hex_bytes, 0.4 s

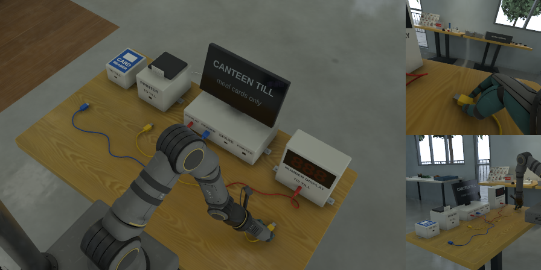R 246 1151 511, 43 83 36, 65 0 -76, 6, tips 13 23 104, 13 49 105, 6 37 57. Base. Camera 1913, 3 80 60, 100 -4 0

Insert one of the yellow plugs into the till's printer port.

9836B462884D80A7A2FFF7F27A88227EF85B82780180F7E2800800800
